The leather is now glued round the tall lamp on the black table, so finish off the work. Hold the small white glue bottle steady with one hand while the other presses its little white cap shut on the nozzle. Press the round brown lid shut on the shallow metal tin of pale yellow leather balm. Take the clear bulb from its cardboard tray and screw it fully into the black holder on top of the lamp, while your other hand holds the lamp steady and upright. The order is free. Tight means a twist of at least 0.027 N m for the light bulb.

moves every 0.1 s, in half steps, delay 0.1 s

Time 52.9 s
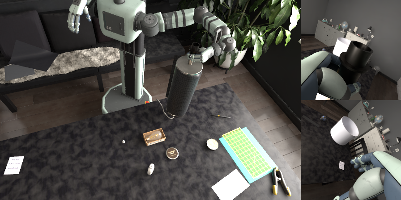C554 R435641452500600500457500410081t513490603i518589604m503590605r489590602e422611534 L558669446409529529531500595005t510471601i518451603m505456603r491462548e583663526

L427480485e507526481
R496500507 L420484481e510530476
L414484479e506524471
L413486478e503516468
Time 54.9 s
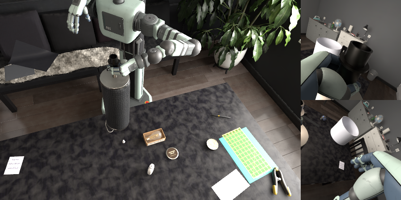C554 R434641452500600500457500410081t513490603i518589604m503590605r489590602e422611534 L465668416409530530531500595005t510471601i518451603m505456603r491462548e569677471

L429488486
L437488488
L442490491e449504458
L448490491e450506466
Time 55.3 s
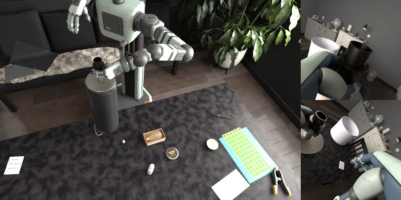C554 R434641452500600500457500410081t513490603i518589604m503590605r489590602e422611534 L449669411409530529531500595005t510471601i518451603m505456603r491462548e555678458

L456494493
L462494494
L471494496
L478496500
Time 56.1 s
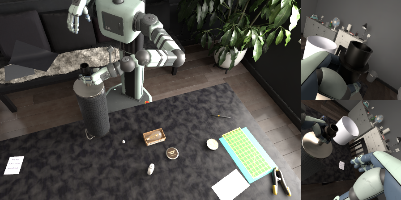C554 R434641452500600500457500410081t513490603i518589604m503590605r489590602e422611534 L438675407409530529531500595005t510471601i519451603m505456603r491462548e547681453

hold
hold
hold
hold
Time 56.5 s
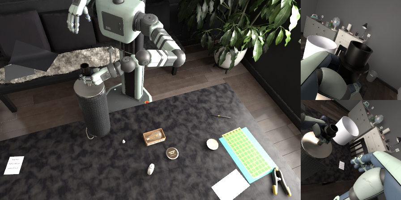C554 R434641452500600500457500410081t513490603i518589604m503590605r489590602e422611534 L438674407409530530531500595005t510471601i518451603m505456603r491462548e547681453

hold
L500478509
L502474510
hold
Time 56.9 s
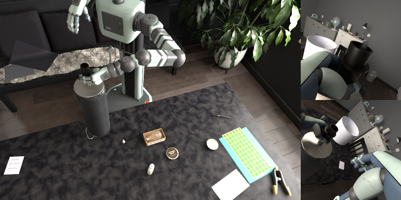C554 R434641452500600500457500410081t513490603i518589604m503590605r489590602e422611534 L438674408409530530531499595005t510471601i518451603m505456603r491462548e547680452

hold
L501482507
hold
hold
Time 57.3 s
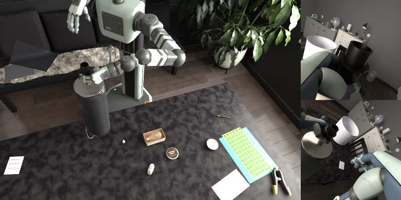C554 R434641452500600500457500410081t513490603i518589604m503590605r489590602e422611534 L438674408409530530531500595005t510471601i519451603m505456603r491462548e547680453

L501482507497500501500
hold
hold
hold
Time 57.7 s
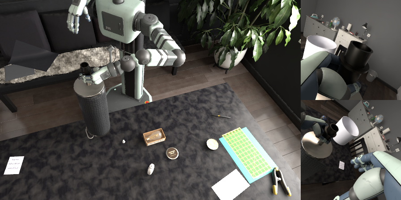C554 R434641452500600500457500410081t513490603i518589604m503590605r489590602e422611534 L438674408409530530531499595005t510471601i519451603m505456603r491462548e547680452

L499488506498500499500
L497496505
L494504504497500496500
L494506504497500496500
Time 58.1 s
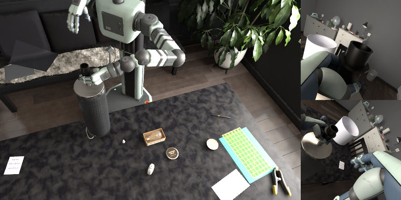C554 R434641452500600500457500410081t513490603i518589604m503590605r489590602e422611534 L438675408409530530531498595005t510471601i519451603m505456603r491462548e547680452

L494504504
L495500504499500497500
L497494505
hold
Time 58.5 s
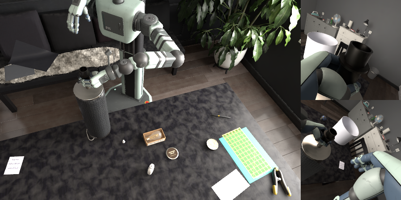C554 R434641452500600500457500410081t513490603i518589604m503590605r489590602e422611534 L436680407410532530531497595005t509471601i519451603m505456603r491462549e546681452

hold
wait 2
L502484505
L502488505
L502490505
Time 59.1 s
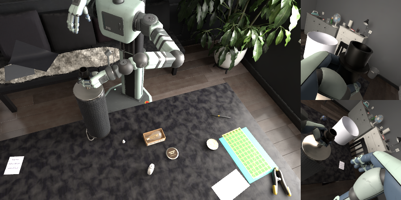C554 R434641452500600500457500410081t513490603i518589604m503590605r489590602e422611534 L436680407410532530531497595005t509471601i519451603m505456603r491462549e546681452

L503490508
L503488508
L501488507
L501488507
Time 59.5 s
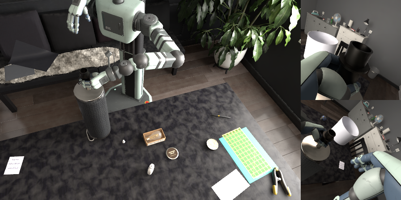C554 R434641452500600500457500410081t513490603i518589604m503590605r489590602e422611534 L437682407410532530531497595005t509471601i519451603m505456603r491462549e546682452

L501490507
L502490505
L502490505
L502490505
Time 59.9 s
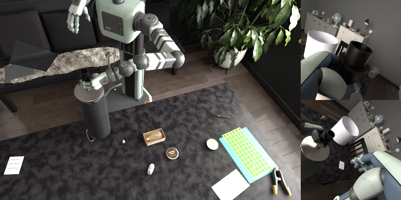C554 R434641452500600500457500410081t513490603i518589604m503590605r489590602e422611534 L437683407410532530531497595005t509471601i519451603m505456603r491462549e546683452

L502492505
L502496505
L500498504
L500500504
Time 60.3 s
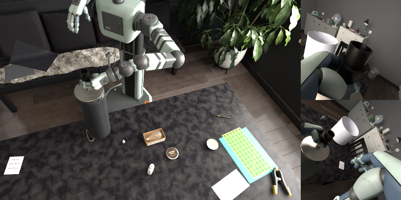C554 R434641452500600500457500410081t513490603i518589604m503590605r489590602e422611534 L437683407410532530531498595004t510471601i519451603m505456603r491462548e546683452

L503502504498498499500
hold
L503502504
L501490503499500497500
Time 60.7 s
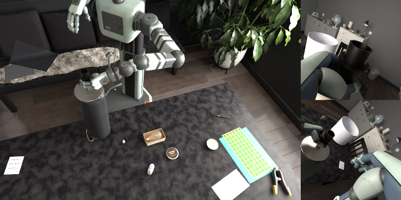C554 R434641452500600500457500410081t513490603i518589604m503590605r489590602e422611534 L437683407410532529530499595004t510470601i519451603m505456603r491462548e547683452

hold
hold
Lt511457468
hold
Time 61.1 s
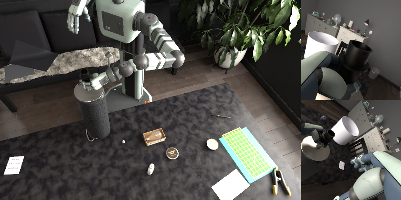C554 R434642452500600500457500410081t513490603i518589604m503590605r489590602e422611534 L437683407410532530531498595004t510470601i519451603m505456603r491462548e546683452

hold
hold
L500500504499500502500t507466481i497520492m499514491
L500502504t502489496i499506498m500504498
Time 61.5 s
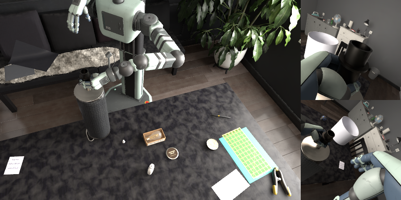C554 R434641452500600500457500410081t513490603i518589604m503590605r489590602e422611534 L437683407410532530530498595004t510470601i519451603m505456603r491462548e547683452

Lt500501500i500501500m500500501r500500501
L501504503i500501500m500500499
L502508501i500500499m500500499
L502512501t500499500
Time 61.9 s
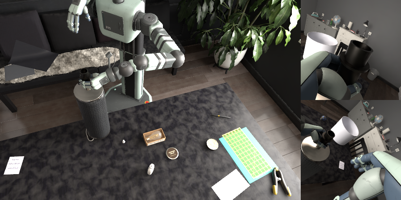C554 R434641452500600500457500410081t513490603i518589604m503590605r489590602e422611534 L436683408410531530531499595009t510473602i519449604m505454604r491462548e547683452

L504518502t500502499i500498499m500498499
L505524503t500508501i500492501m500490500r500502502
L517524497t501513502i500485501m499482500r500503504
L533512492t502517503i499481501m499477500r500503505
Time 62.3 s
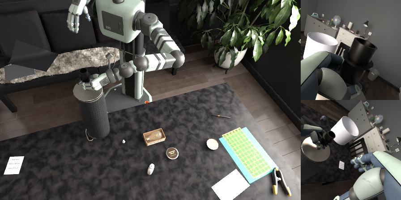C554 R434641452500600500457500410081t513490603i518589604m503590605r489590602e422611534 L437685407410531529531499595021t510478602i520442605m506445604r491464550e548684453

L554506487500500496500t502515502i499481499m499480499
L569504484498500495500t501512501i500489500m500488501r500501502
L574504477496498487500t500510500i501493500m501493501r500500501
L574506473492494476500t500511500i501494501m501494501r500500501
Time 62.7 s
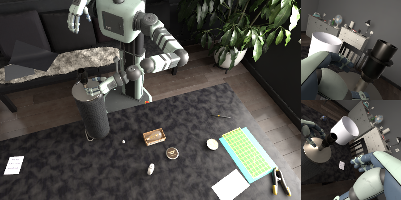C554 R435641452500600500457500410081t513490603i518589604m503590605r489590602e422611534 L447687404410533529530499595058t512494604i519422605m505424604r491466554e553683456

L559506476488494467500m500495501
L540506482487494464500t500504500i500498500
L529506488487494464500i500501500e487482491
L524506488487492464500
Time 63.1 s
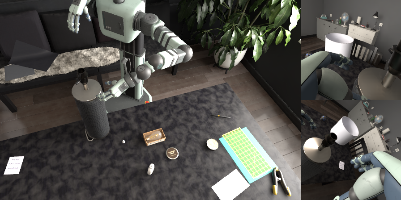C554 R434641452500600500457500410081t513490603i518589604m503590605r489590602e422611534 L460689398418552522526500596074t512504604i520417605m505418605r491466555e556678458

L521510490485492463500
L519512489485492463500
L518516491487494464500
L518518491487494464500
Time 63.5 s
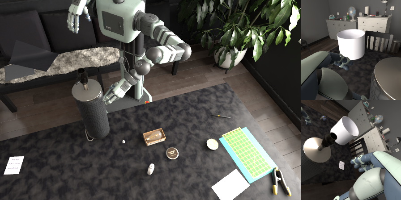C554 R434641452500600500457500410081t513490603i518589604m503590605r489590602e422611534 L466692395434574512521504598074t512504604i520418605m505417606r491466555e553674456

L518522491487494464500
L519530489487492464500
L519544489488492462500
L519560489488494462500
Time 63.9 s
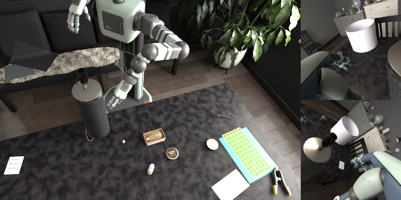C554 R434641452500600500457500410081t513490603i518589604m503590605r489590602e422611534 L471698392454589502518508598074t512504604i520418605m505417606r491466555e549670454

L522578489490494463500
L522590489489494465500e482526486
L520584492490496468500
L513568496490498472500
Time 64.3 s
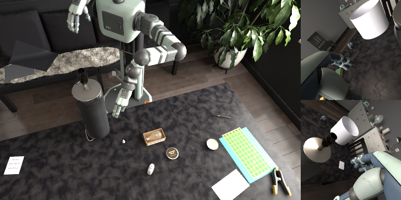C554 R434641452500600500457500410081t513490603i518589604m503590605r489590602e422611534 L477716388483598492517511598074t512504604i520418605m505417606r491466555e545674452

L507544499490498479500
L504526502494498486500
L501510503497498492500
hold
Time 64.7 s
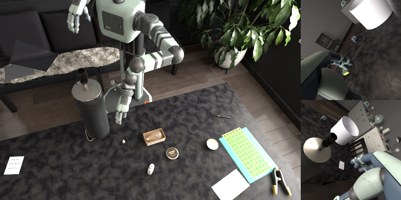C554 R434641452500600500457500410081t513490603i518589604m503590605r489590602e422611534 L479725387496599486517514597074t512504604i520418605m505417606r491466555e543675450

hold
hold
hold
hold
L499502502
